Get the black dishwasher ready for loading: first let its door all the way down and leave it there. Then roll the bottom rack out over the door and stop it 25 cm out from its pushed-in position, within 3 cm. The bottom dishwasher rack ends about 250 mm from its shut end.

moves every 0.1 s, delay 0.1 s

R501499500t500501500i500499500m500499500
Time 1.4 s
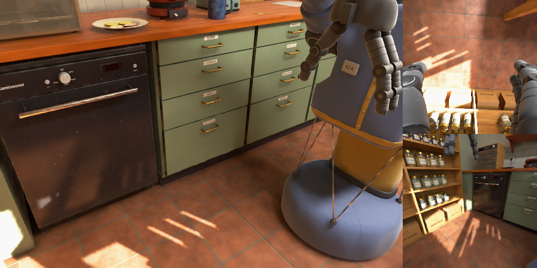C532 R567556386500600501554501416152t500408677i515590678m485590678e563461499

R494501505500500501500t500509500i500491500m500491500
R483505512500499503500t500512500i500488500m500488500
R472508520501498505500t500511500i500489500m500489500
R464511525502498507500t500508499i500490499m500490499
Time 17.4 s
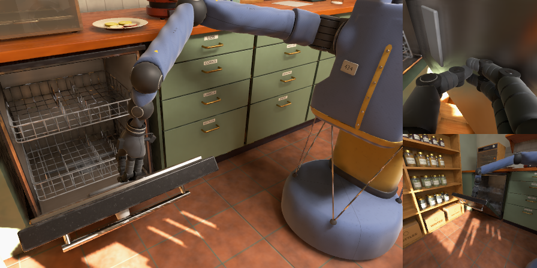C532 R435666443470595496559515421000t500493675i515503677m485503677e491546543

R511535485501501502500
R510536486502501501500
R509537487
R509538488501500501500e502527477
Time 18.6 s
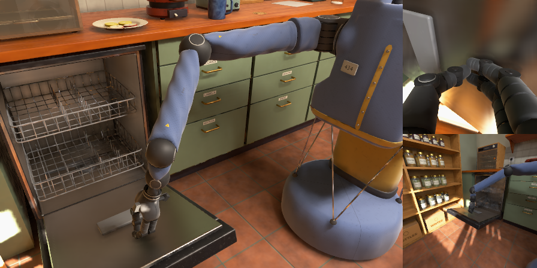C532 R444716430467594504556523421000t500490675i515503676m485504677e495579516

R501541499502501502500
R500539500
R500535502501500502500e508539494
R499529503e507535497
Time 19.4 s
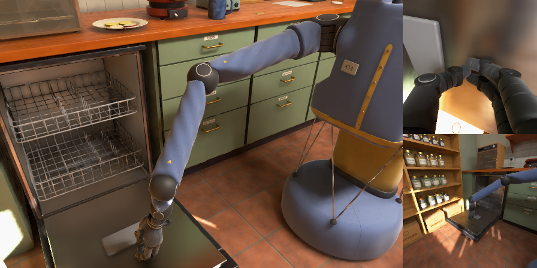C532 R444743430466594508555527421000t500491676i515502675m485504677e502600507

R499519503t500501500
R499512503
hold
Rt500501499i500505503
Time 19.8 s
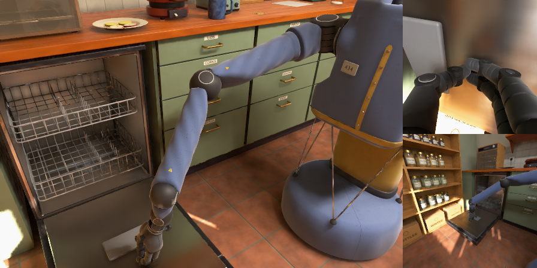C532 R443748430466594509555527421000t500490676i515501674m485504677e504603506

R500504502500500501500
hold
R499501503t500500499i500506504m500501500
R497489507t500492501i500515505m500510501
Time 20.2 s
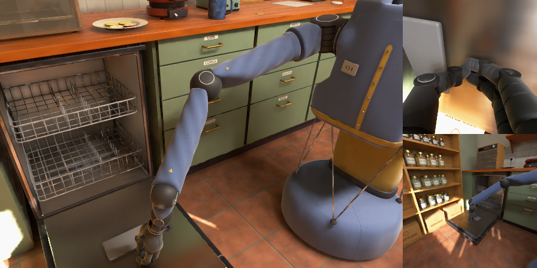C532 R443748430465593509554528421000t500490675i515501674m485504677e504603506

R493476512t500478502i500524505m500519501
R487462517501501500500t500472502i500537503m500534501
R483455523502501500500t500473500i500528500e487471518
R480458528503501500500i500521499m500522499e488473519
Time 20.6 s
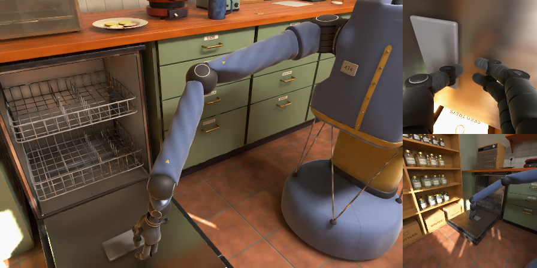C532 R440738436465593510554529421039t500467677i515529679m485527679e498593514

R477464532503501500500m500510499e490476519
R475470536503501499500
R473472537503501499500i500501500
R473478539504502499500t500501500
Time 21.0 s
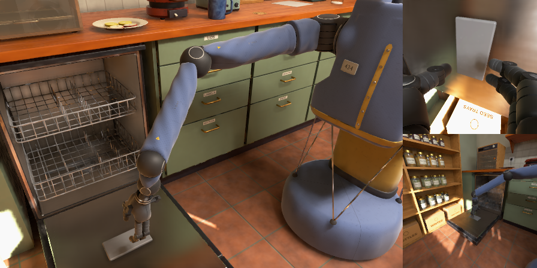C532 R429723451465593514553531421065t500455676i515543678m485542678e493583525

R471480540504502500500
R471483541503501500500
R470486542503501500500
R470489542503501501500e496506521
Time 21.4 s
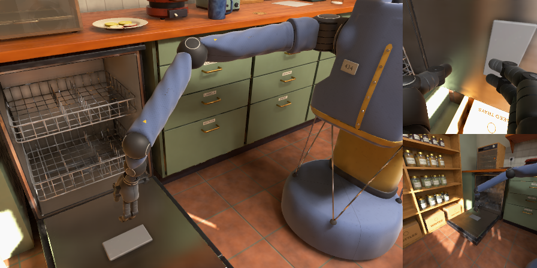C532 R417716468466592519552535422064t500456676i515543678m485542678e491579535

R470490541503501501500
R470492543503501500500
R470492542502501500500
R470495544502501501500
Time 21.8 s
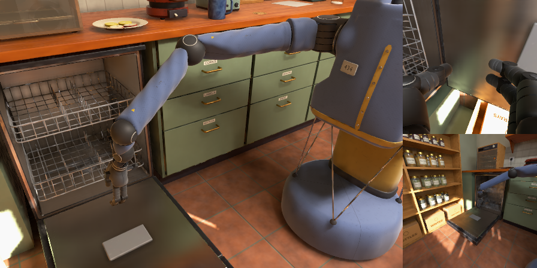C532 R404713486467592523551538423064t500456676i515543678m485542678e489580544

R470497543502501501500
R470497543502501501500
R470497542502501501500
R470497543502500501500
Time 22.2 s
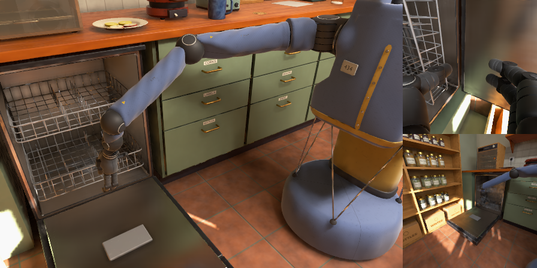C532 R390712505467591525550540423064t500456676i515543678m485542678e489582550

R471497543502500501500
R471496544
R473495540501500501500
R479494534
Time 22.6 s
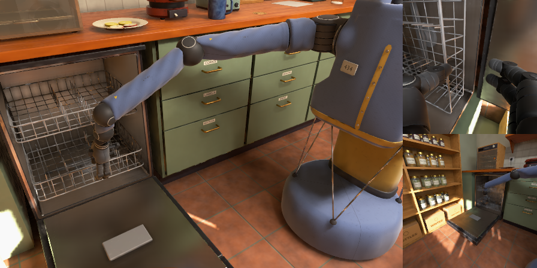C532 R377712524467590527550541424064t500456676i515543678m485542678e489585553

R486494525501500501500
R492495514
R498497504
hold
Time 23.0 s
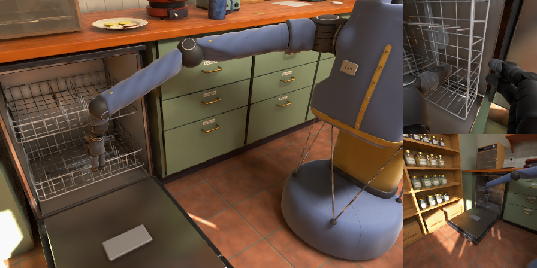C532 R371711533467590528549542424064t500456676i515543678m485542678e489586554

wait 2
R501497500
hold
R502497501
hold
R501497500
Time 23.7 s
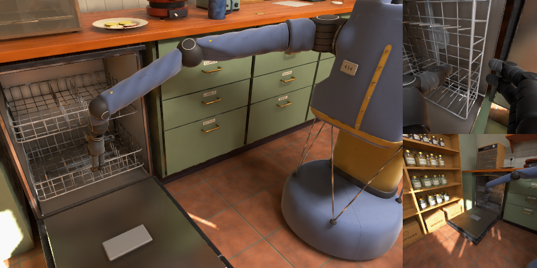C532 R372710533466590528549542424064t500456676i515543678m485542678e489586554

hold
R501499500t500504500i500496500m500496500
R500505503t500505500i500495500m500495500
R498512504i500495500
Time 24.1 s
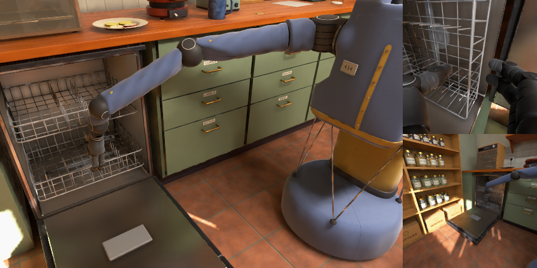C532 R371711533466590528549542424061t500458676i515542678m485541678e489587553

R497516504t500505500i500495500m500495500
R497516504t500505500i500495500m500495500
R497515505t500505500i500495500
R497514505t500505500i500495500m500495500
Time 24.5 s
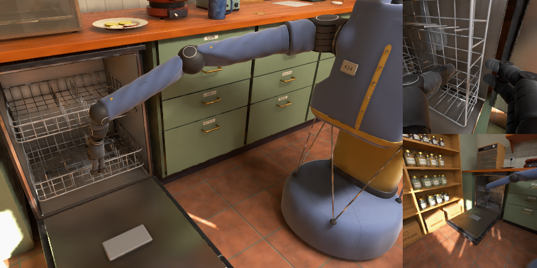C532 R369718535467590528549542424049t500463676i515536678m485535678e491595548

R497514504t500505500i500495500m500495500
R498513505t500505500i500495500
R500506503t500505500i500495500m500496500
R502500501t500505500i500495500m500496500
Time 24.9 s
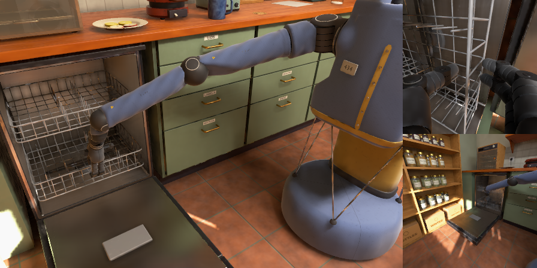C532 R368725537467590528549542424038t500469676i515530678m485530678e494604541

Rt500505500i500495500m500496500
Rt500505500i500495500m500496500
R503497501t500504500i500495500m500496500
Rt500504500i500495500m500496500
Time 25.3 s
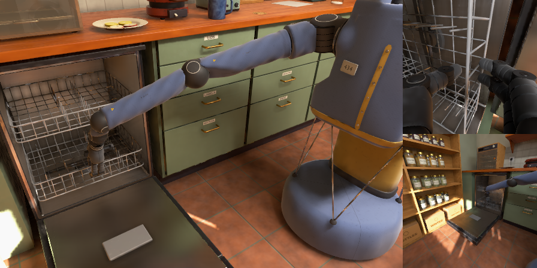C532 R367725537466590528549542424027t500475676i515524678m485525678e494604541

Rt500504500i500495500m500496500
Rt500504500i500495500m500496500
Rt500504500i500495500m500496500
Rt500504500i500499500m500496500
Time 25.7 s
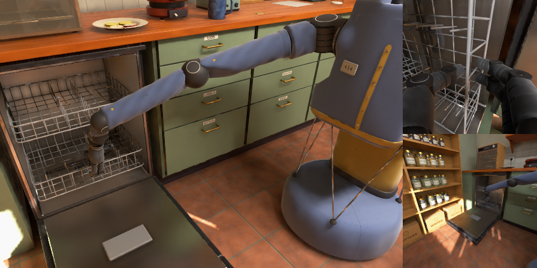C532 R367725537466590528549542424017t500480676i515519678m485521678e494604541

Rt500504500m500496500
R504497500t500504500m500496500
R507498495t500504500m500496500e504511493
R510497490t500504500m500496500e502509497
